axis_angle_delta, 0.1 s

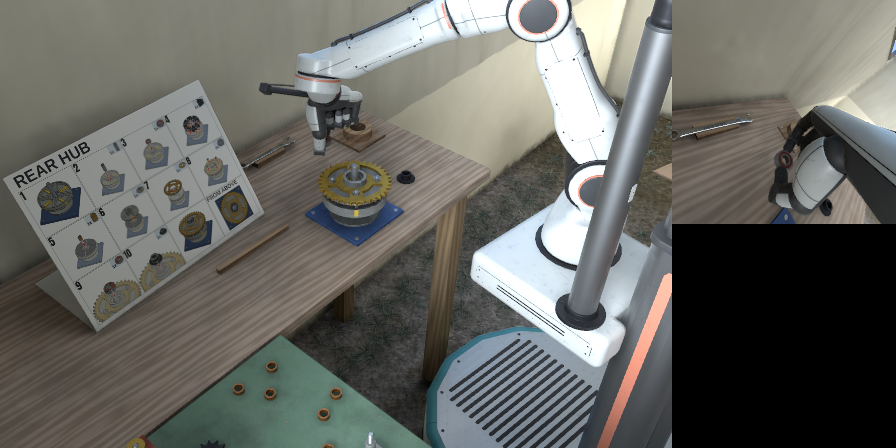R 593 242 81, 3 -2 -100, 64 -77 4, 17, tips 24 40 154, 25 92 157, 9 64 89, -14 61 79, -31 59 72. Base. Camera -481 1053 957, 61 -47 -64, -62 -78 -1

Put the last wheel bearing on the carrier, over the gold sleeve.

position: -4.6 1.7 1.9; rotation: -0.12 0.85 -0.51 1.0; gripper: 0.2; thumb: 0.0 0.4 -0.1; index: 0.1 -0.4 -0.1; middle: 0.0 -0.1 0.0; ring: 0.0 0.0 0.0; little: 0.1 -0.1 0.1
base: 0.0 0.0 0.0
